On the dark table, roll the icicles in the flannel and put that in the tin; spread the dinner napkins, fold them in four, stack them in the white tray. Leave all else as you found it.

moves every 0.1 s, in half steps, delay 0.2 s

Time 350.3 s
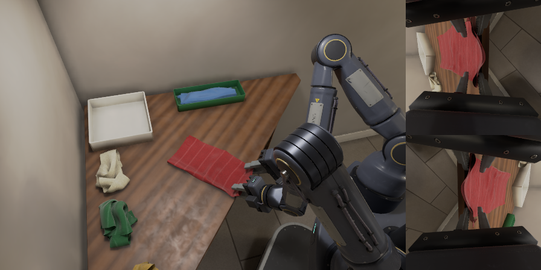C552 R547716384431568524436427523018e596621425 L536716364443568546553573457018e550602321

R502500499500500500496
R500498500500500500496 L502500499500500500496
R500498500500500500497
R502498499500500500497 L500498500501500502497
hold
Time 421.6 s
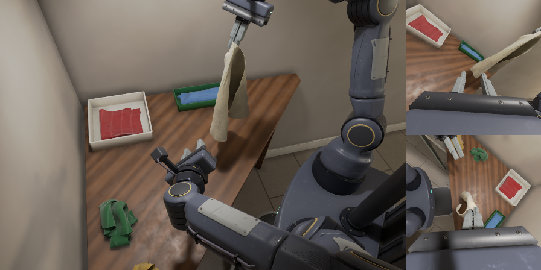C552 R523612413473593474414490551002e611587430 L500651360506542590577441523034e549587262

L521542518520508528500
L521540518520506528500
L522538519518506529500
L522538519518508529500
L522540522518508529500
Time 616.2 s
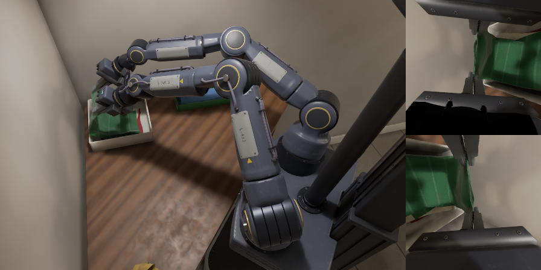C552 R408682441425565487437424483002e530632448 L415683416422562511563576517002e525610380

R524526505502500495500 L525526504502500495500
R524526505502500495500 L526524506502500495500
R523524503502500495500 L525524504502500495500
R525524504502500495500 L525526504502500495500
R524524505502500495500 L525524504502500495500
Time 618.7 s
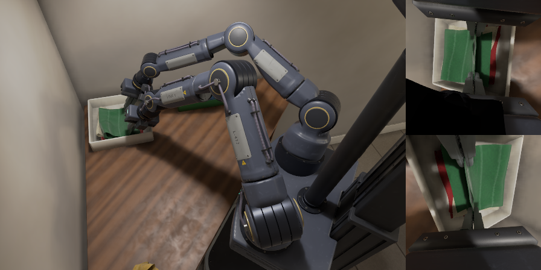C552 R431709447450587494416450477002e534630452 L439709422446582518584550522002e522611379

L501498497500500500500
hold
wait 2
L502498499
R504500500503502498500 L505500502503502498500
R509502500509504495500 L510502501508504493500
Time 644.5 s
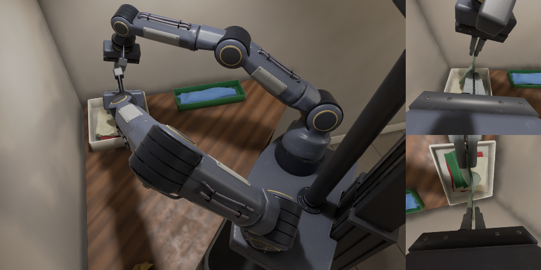C552 R431666446471595514407475474006e525617421 L439663423471546584596512526003e489597314

hold
R502504499
R501508497
R501510497
R501508497
hold
R503500498
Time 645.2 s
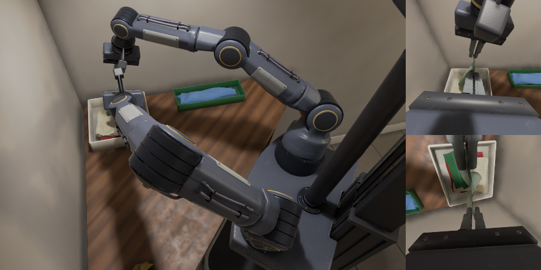C552 R431668446471595514407475474006e525617421 L439663423471546584596512526003e489597314

hold
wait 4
R504500500500500500497
hold
R503498501
hold
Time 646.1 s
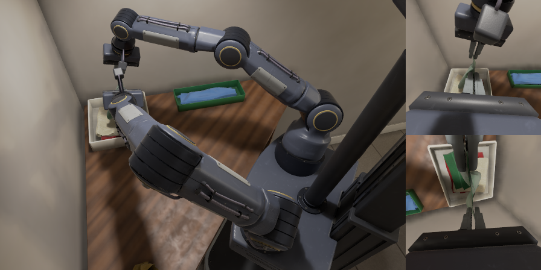C552 R431668446471595514407475474006e525617421 L439663423471546584596512526003e489597314

hold
hold
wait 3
R502494499500502504500 L501498497498500505500
R500490496501502506500 L498500497495500512500
R497484495503502510500 L494500494490498519500
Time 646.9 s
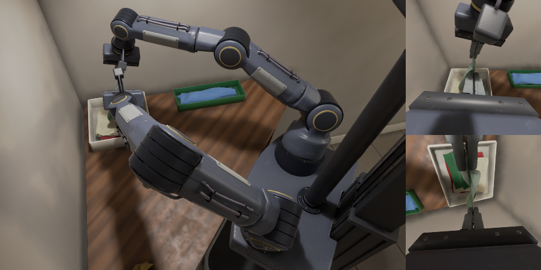C552 R431668446471595514407475474002e525617421 L439663423471546584596512526003e489597314

R493482495502502512500 L489504492489498525500
R490486494502500515500 L484504493490500526500
R484494493500500516500 L479508491489498525500
R479504491497502520500 L475510491490498524500
R473510492495500524500 L472514490490498524500
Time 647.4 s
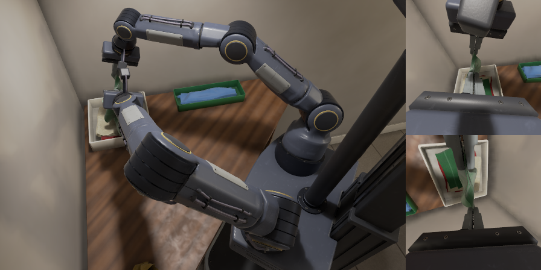C552 R428665444460590516410465475002e529610420 L435664421461547579591534525003e486600311

R472516490494500522500 L469514490491498521500
R473518492493500520500 L473516492492498518500
R476518493495500519500 L473520492492498518500e474536494
R476518493495500519500 L473520492492498518500
R475520491495500519500 L474522490492498518500
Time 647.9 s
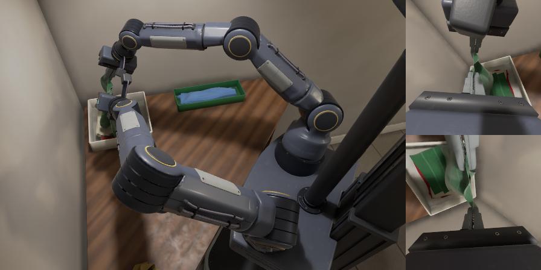C552 R420669442444582511418447478002e530610422 L427668419450545574582553522003e480608309

R476522493496500518500 L476520493494498517500
R478522494495500516500 L478520494494498515500
R481520495497500515500 L481520495494498515500
R484518495496500514500 L483520494493496513500
R485520494497500511500 L484518495494496510500
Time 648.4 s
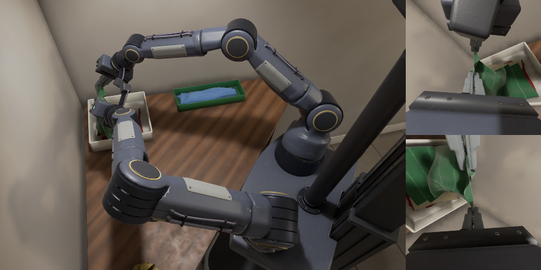C552 R413675440431572508428433481002e528613424 L419675417442542570572567519003e474617308

R488518495497500511500 L487518498496498509500
R491516496497500511500 L489516497496498509500
R495508498 L495510496
hold
L503498501
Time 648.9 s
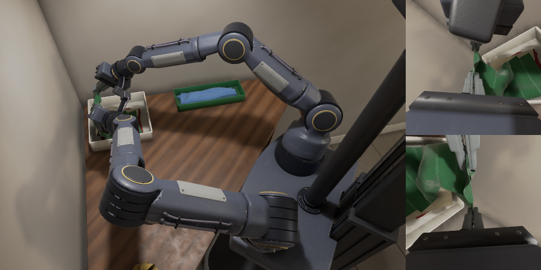C552 R409680439424565507435426483002e527616425 L415680416437539567565574518003e472621309

hold
hold
hold
hold
R510490501503500496500 L510490501502500495500
R518482504503500489500 L515482503504500486500
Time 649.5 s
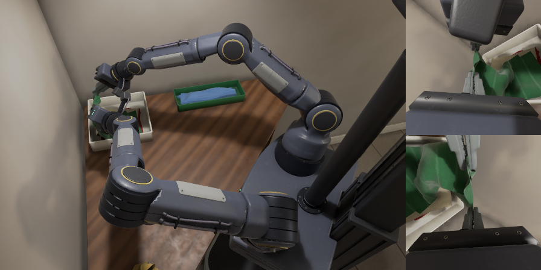C552 R408681439424565506435426483002e527616425 L415680416437539567565574518003e472621309

R526470506503498485500 L526470506506500478500
R533462509504498479500 L534464508508502473500e532444512
R535458510505500476500 L538458511509502467500e544432521
R536460507505500476500 L537462509509502467500e558422539
R534462508504498479500 L533462509508500473500
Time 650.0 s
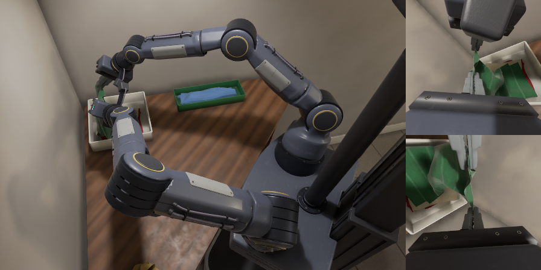C552 R415673441435576509424438480002e529611423 L422673417447548570579557521003e479608312

R530466509503498485500 L529464507505500476500
R527470508502500487500 L526464506504498479500
R532464508500500488500 L530456504503498477500
R535458506500498488500 L534456504503498476500
R538456506500498488500 L535452506502498474500
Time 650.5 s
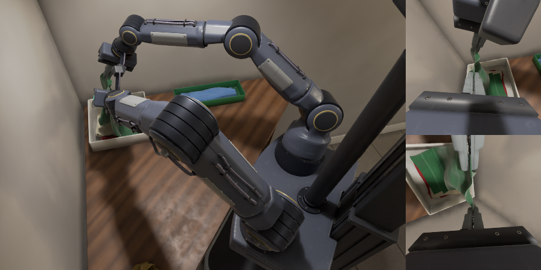C552 R423663443447585510416450478002e531608423 L430662420459554573590535524003e501589329

R538456506500500488500 L535454506500498475500
R537456505499500489500 L534452504499500478500
R536456503495498491500 L531450503495500482500
R535456501490498494500 L531446503490502490500
R536454503486500496500 L531442503486502496500
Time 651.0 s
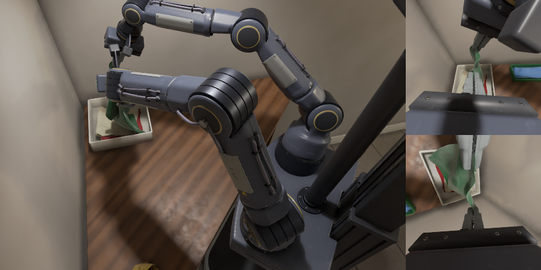C552 R432653445455589509412458477002e535604423 L438650421470561573595517525003e512584334

R538454502486500496500 L530442501484504500500
R538456499485500497500 L530442501484504500500e536494519
R538460495484500495500 L531444499484504500500e531496519
R541464491483502494500 L534448495484508500500
R542472486477506492500 L533458489484512500500
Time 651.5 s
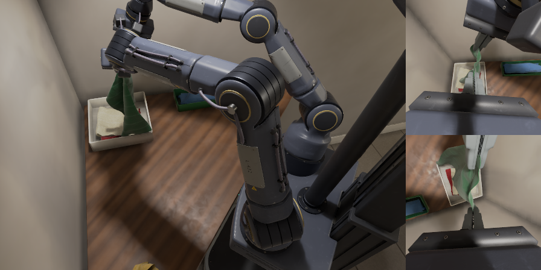C552 R442640445459591495410459483002e541599428 L447633422474573563597517519003e525580338

R547480481473510488500e517490509 L532466487484516500500
R551488476470512487500e519486510 L532472484484518500500
R551492472470512487500 L534474483484520500500
R552492474470512487500 L536474482486520499500
R552490474470512487500 L536476482486520499500
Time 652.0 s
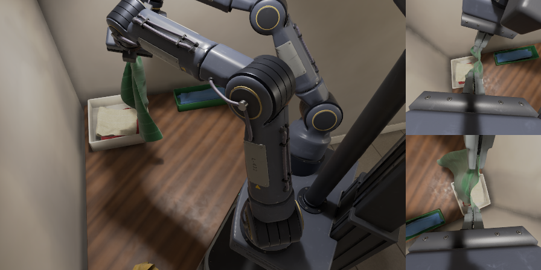C552 R454635440466591478406465499002e547596430 L455625418482581555598519504003e527579338

R552492471469512485500 L536476482484518500500
R550492470468512488500 L538476481485518502500
R545496470468510492500 L536480482485518502500
R541498470469510497500 L531486483484518500500
R530502472469510501500 L525490488487516501500
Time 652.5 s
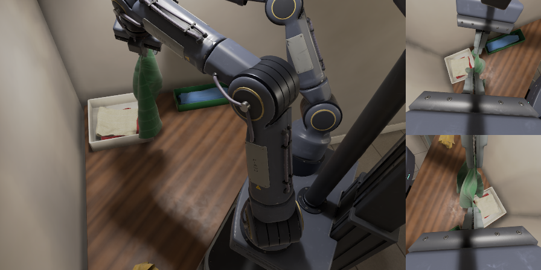C552 R467633433472585455404478518002e556591434 L464619414491589545597518484003e528579337

R527506474467510507500 L523494487488514502500
R526506472469510510500 L523496487488514502500
R523506471469510510500 L523496487487514501500
R523508471467510511500 L523496487487514501500
R523510471469510510500 L523496487488514502500
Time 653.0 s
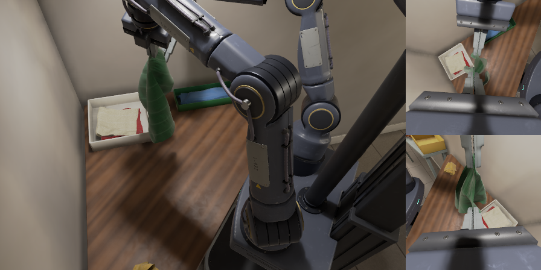C552 R475635424462564433408482534002e571586440 L471616410496594533593516466003e529579338

R525508470469510510500 L524496486488514502500
R524508469467508511500 L523496487488512502500e510502513
R522510470467510511500 L523496487488514502500
R523510471469510510500 L523496487487514501500
R523508471469510510500 L522496486487514501500
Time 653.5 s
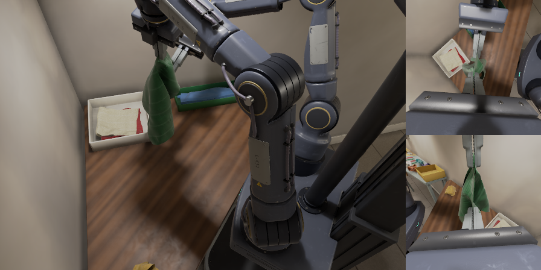C552 R481637417452540422413485546002e579586442 L477616408497597523588513454003e531579339

R521508472471508509500 L520494487488512502500
R516506480479506507500 L517494489492510502500
R511504487486504503500 L511496491496506500500
R506504494494502501500 L504496495498502501500
hold
